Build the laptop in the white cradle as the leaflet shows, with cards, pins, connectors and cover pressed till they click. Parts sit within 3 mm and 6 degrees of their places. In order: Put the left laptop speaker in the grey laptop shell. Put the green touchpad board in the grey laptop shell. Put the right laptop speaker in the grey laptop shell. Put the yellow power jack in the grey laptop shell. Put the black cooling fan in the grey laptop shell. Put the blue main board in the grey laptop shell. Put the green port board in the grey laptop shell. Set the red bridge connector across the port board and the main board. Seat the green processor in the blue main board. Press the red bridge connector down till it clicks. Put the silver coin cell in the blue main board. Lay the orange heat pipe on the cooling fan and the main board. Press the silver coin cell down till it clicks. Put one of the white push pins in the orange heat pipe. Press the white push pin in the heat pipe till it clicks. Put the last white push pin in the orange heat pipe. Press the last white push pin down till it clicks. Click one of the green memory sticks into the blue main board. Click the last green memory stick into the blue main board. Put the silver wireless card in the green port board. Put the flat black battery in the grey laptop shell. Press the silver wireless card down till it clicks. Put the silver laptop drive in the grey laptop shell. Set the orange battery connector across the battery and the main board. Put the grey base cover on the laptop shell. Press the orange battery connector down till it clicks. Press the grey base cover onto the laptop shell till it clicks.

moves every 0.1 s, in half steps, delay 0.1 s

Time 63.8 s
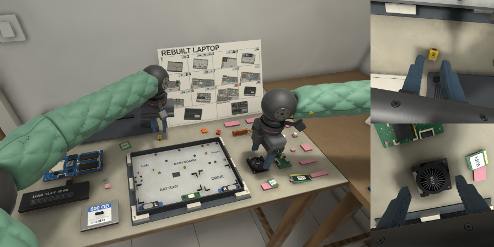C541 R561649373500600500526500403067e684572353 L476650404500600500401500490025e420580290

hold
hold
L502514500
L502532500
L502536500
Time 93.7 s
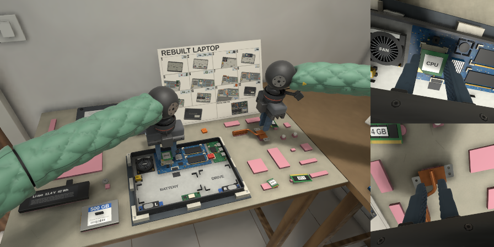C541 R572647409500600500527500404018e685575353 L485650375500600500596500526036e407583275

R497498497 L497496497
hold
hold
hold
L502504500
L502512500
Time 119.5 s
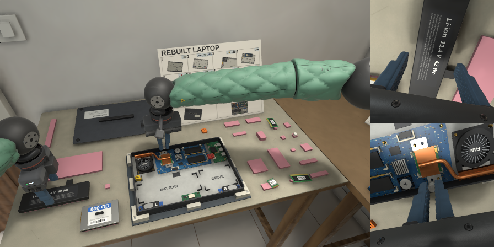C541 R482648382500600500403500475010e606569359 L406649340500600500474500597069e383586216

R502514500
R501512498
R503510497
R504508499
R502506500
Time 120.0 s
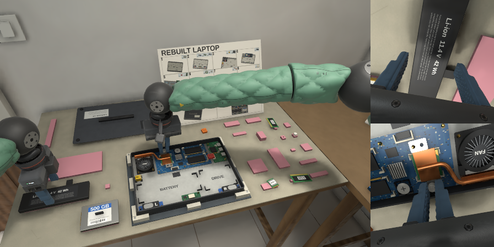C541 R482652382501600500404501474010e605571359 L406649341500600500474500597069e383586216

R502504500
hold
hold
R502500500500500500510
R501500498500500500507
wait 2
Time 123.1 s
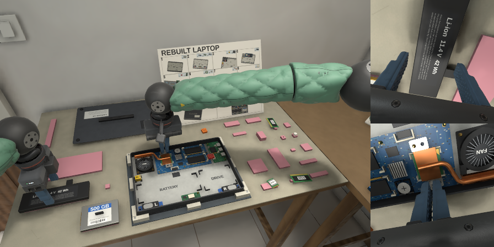C541 R482652382500600501404500474004e605571359 L406649340500600500474500597069e383586216

R504528499
R501514498
R501502498
R501500498
hold
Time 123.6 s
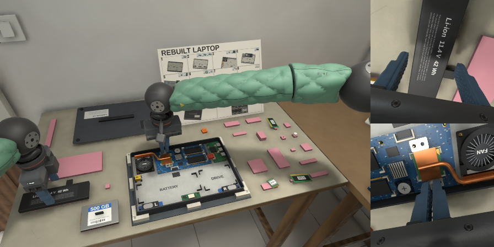C541 R482652382501600500404501474004e605571359 L406650341500600500474500597069e383586216

hold
hold
R508480500
R519462501
R550458510
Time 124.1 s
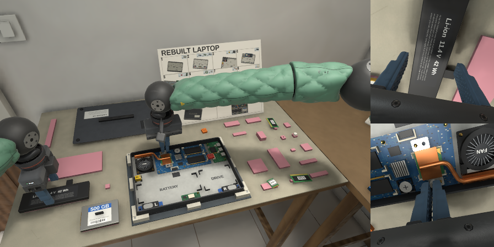C541 R484648383500600500404500474004e607569359 L406650341500600500474500597069e383586216

R583470516500500500519
R605482523
R613494523
R616498526
R616496524e587500500
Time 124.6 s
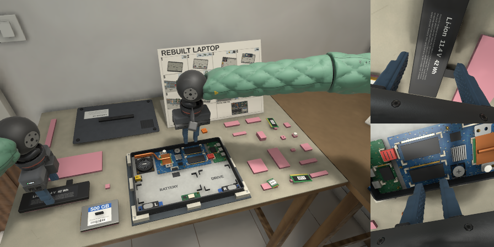C541 R511645389500600500404500474023e633566361 L406649341500600500474500597069e383586216

R614496525
R616496524
R616498524
R614498525
R616498526e585510484
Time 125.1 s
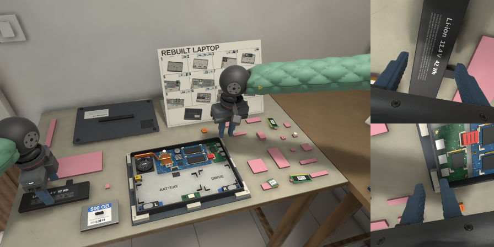C541 R541645396500600500404500474023e661565359 L406649341500600500474500597069e383586215

R616498524e582508481
R618496526e583508477
R616496524e578514476
R614496525e574516475
R614498525e572516473
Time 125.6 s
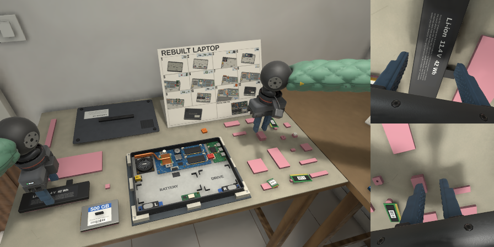C541 R572644403500600500404500474023e686567351 L406649340500600500474500597069e383586215

R616500524e571512470
R616500524
R603502523
R592506520500500500500
R563516513
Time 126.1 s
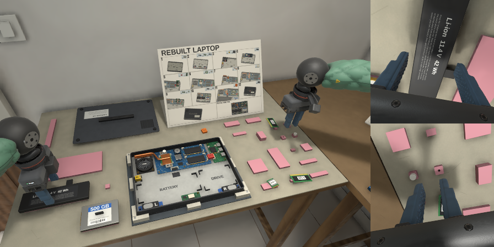C541 R601646410500600500404500474023e706570341 L406649340500600500474500597069e383586215

R537522507
R515516502
hold
R501498498
hold
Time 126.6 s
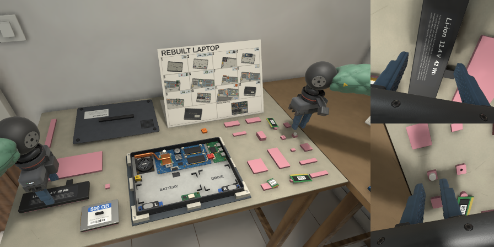C541 R605649411500600500404500474023e709572340 L406649341500600500474500597069e383586216

hold
hold
hold
R500498500
hold
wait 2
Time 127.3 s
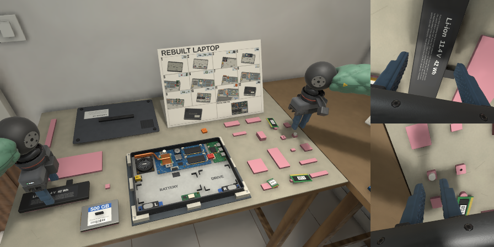C541 R605649411500600500404500474023e709572340 L406649341500600500474500597069e383586215

R503516495
R502534493500500502500e490512509
R503536495
R503526497
R501516498
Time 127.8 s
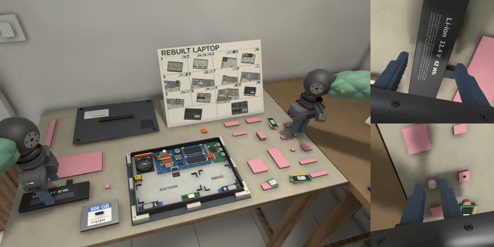C541 R605656411500600500404500474023e709574340 L406649341500600500474500597069e383586215

R501506498500500500484
hold
R504498499
hold
R502494500
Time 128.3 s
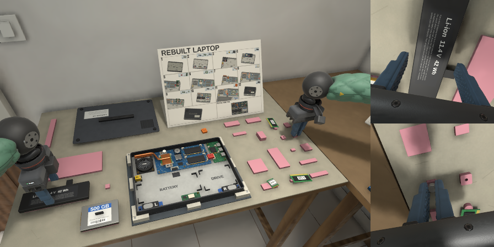C541 R605657410500600500404500474010e709575340 L406649341500600500474500597069e383586215

R501474498500500500496
R497452497
R474436488
R445434479
R418452469e440474532
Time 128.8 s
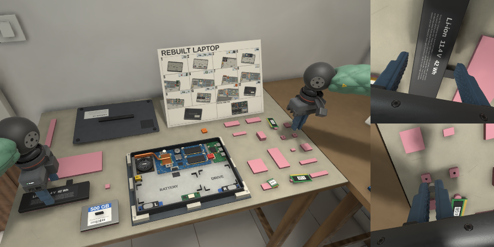C541 R599646408500600500404500474010e706570341 L406649340500600500474500597069e383586215

R397474462e424478540
R388490458e412488545
R388496458e412494543
R386498457e406496543
R388496458e403496539
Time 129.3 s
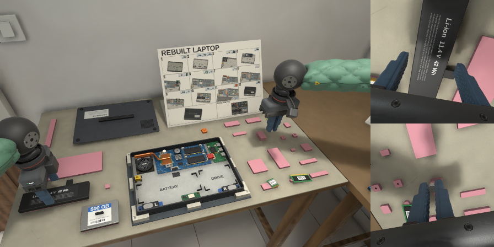C541 R569643398500600500404500474010e685565351 L406649341500600500474500597069e383586216

R390496458e402498535
R390496458e399498532
R388498458e394498529
R391498460
R391498460
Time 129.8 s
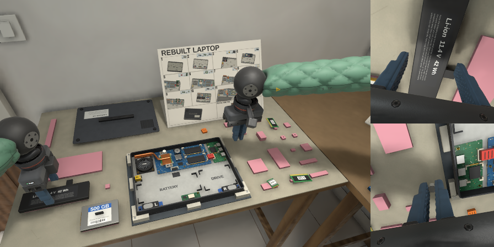C541 R538642386500600500404500474010e660562358 L406649341500600500474500597069e383586216

R388496456
R388496456
R386496457e378504508
R388498458
R393496461
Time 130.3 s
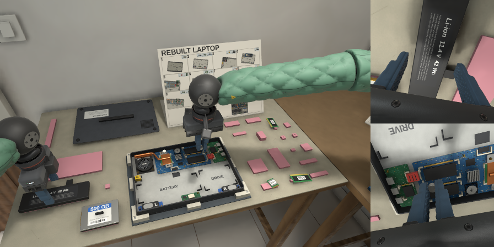C541 R507642375500600500404500474010e631562360 L406649341500600500474500597069e383586216

R402502463
R411508467
R443520478
R470526487
R490518494
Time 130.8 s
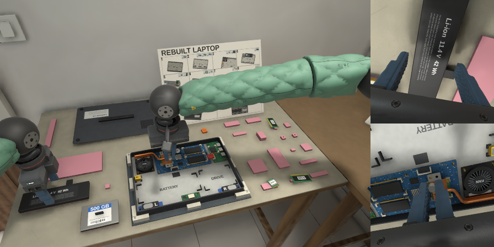C541 R487647368500600500404500474010e611565359 L406649341500600500474500597069e383586216

hold
hold
hold
R500504498500502500500
R498512500
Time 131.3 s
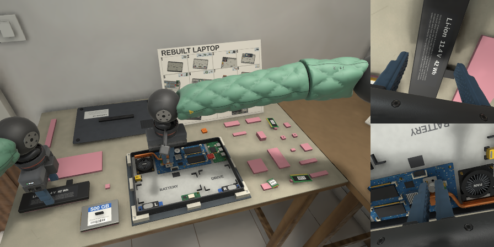C541 R486648368500600500403500474010e610566359 L406649340500600500474500597069e383586216

R500514500
R502512500
R501508498
R501506498
R502504500
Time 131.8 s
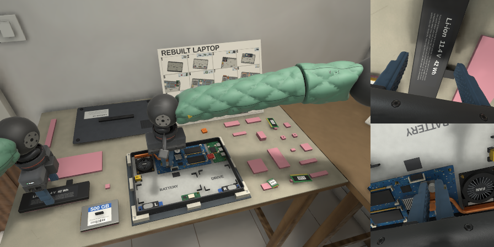C541 R486652368500600500403500474010e610568360 L406649341500600500474500597069e383586216

R502504500
R502502500
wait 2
R501500498500500500510
R501500498500500500507
hold
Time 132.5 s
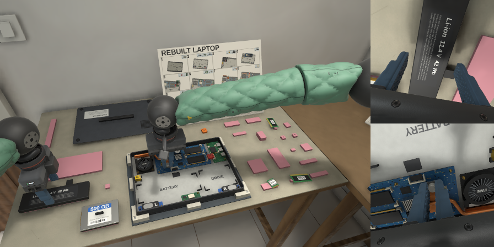C541 R486653368500600500403500474015e609568360 L406649341500600500474500597069e383586216

R504500499
R504496499
R502488500
R502482500
R502484500
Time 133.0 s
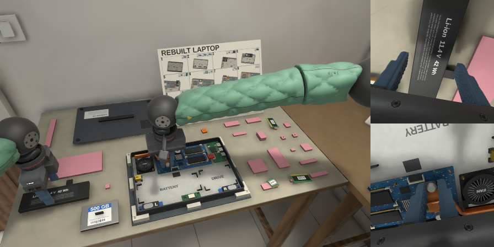C541 R486652368500600500403500474017e610568360 L406649341500600500474500597069e383586216

hold
hold
R501496498500500500490
hold
hold
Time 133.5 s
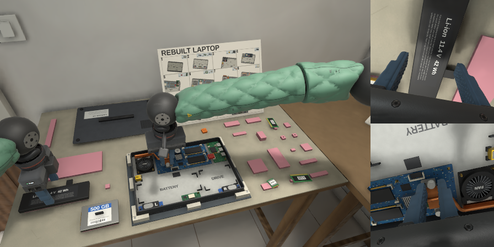C541 R485651368500600500403500474004e610567359 L406649341500600500474500597069e383586216

R504496499
hold
hold
hold
R501508498
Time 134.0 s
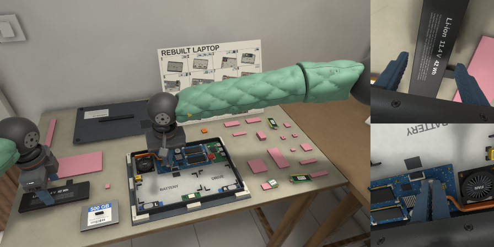C541 R486650368500600500403500474004e610567359 L406649341500600500474500597069e383586216

R501520498
R502524500
R502528500
hold
hold
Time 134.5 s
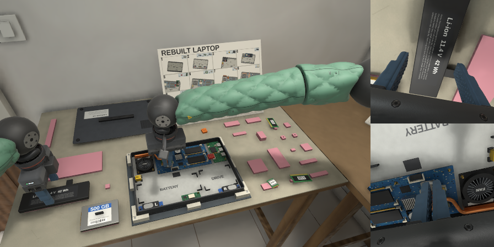C541 R486652368500600500403500475004e609569360 L406649340500600500474500597069e383586216

R502514500
R502502500
R502500500
hold
hold
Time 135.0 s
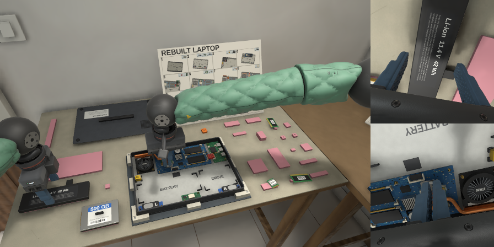C541 R486652368501600499403501474004e609569360 L406650341500600500474500597069e383586216

hold
R508480498502492501500e493492498
R518462497502482501500e508484498
R548460496502472501500
R582472491502464501519
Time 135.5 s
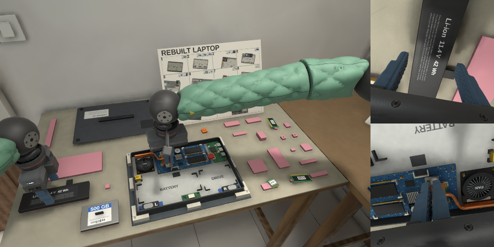C541 R490647368500600501407501463004e615564360 L406650341500600500474500597069e383586216

R606482494504462501500
R612492492504462501500
R613496490502460501500
R615498491502460501500e607508497
R615498491502460501500e605506492
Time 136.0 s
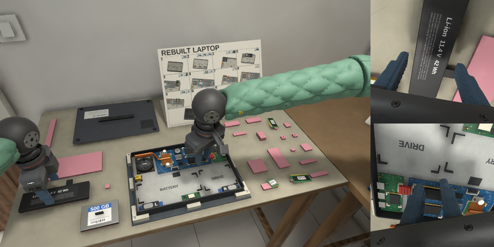C541 R520645366497600504427501432023e645563360 L406649341500600500474500597069e383586216

R613498492502460501500
R613498490500462502500
R613498490500462502500
R613496492502462501500e606514471
R615498491502460501500e608516464
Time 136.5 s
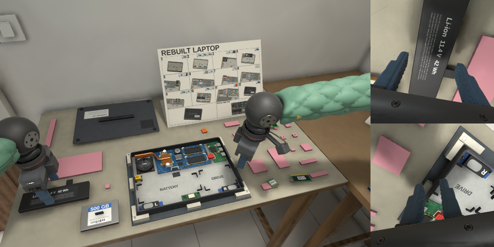C541 R550645364493600505457502410023e678565354 L406649341500600500474500597069e383586216

R615498489500460502500e607520458
R615500489500460502500
R613498490501462504500
R611500490501462504500
R605506492500460502500e592526441
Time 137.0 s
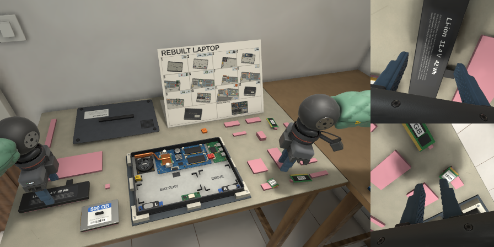C541 R581645362488599503493502400023e711572338 L406649341500600500474500597069e383586216

R589514492499462502500
R558524493499470502500
R530530494500478500500
R512520499500488500500
hold
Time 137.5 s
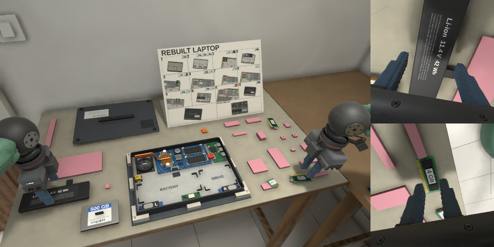C541 R595651360487599500518502402023e723578330 L406649341500600500474500597069e383587216

hold
R501496498
R501500498
R500516500
R498532500
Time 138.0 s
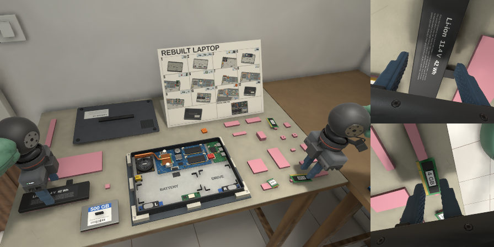C541 R594653361487599500518502402023e723578330 L406649340500600500474500597069e383586216

R498534500
R498526500
R500514498e485502512
R500506498500498500500
R501500498
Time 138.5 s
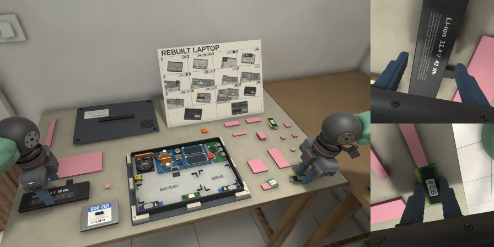C541 R594659361487599499518502402023e722580331 L406649341500600500474500597069e383586216

R501500498500500500487
hold
R502500500
hold
R502498500500504500500
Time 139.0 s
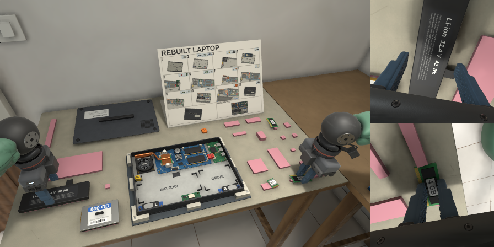C541 R594659361487599499518501402017e722580331 L406649340500600500474500597069e383586216

R502482500502518500492
R499460502502534500500
R483442506500556498500
R464436511499572496500e453462533
R439448520499580496500e424458550
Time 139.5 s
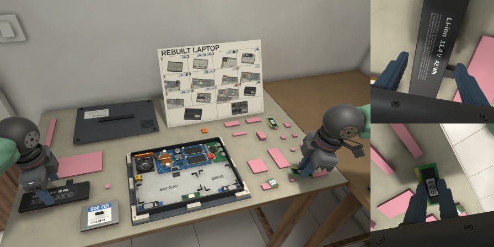C541 R590648362489599504479502402017e718575334 L406649340500600500474500597069e383586216

R418468525499582496500e402460562
R408486530498582499500e389472566
R406494528498582499500e386478562
R408496528498582499500
R410496527500582500500
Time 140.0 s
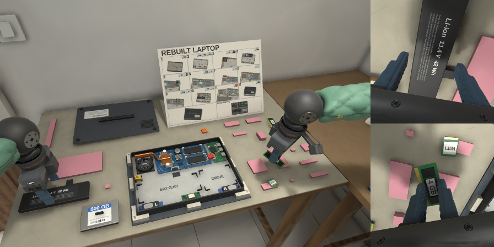C541 R563644371498600507413501451017e690566349 L406649341500600500474500597069e383586216

R409496525500582500500
R409498525498580500500e386494539
R406498526496582501500e385492534
R406498526497582503500e385494527
R406498526499582502500e386500523
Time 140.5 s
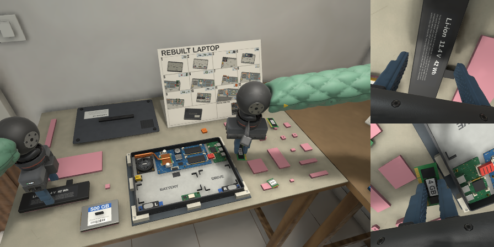C541 R539645377502600504402501518017e661562358 L406650341500600500474500597069e383586216

R407496526499582502500
R409498525499580502500
R410500527499580504500
R415504524499582504500
R427510521499578504500
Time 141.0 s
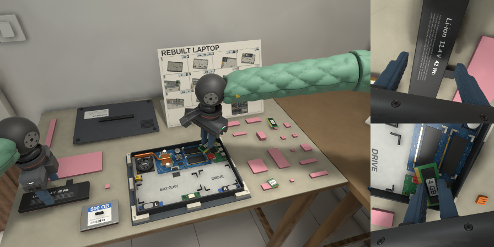C541 R514645385502600500442501581017e635563361 L406649341500600500474500597069e383586216

R452520512501564504500
R479524505500546502500
R494516501500524502500
R500502500500508502500
hold
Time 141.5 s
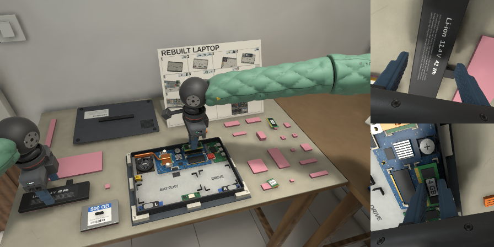C541 R506650387500600500475500597017e628565361 L406649341500600500474500597069e383586216

hold
R503504497
R504510499
R504512499
R502508500
